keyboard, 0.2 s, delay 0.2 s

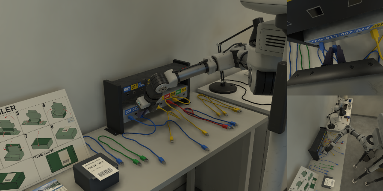R -33 609 1270, -37 82 43, 76 0 65, 13. Camera 1457, -1 38 93, 100 3 0

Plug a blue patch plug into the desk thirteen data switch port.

> a2 w3 x13
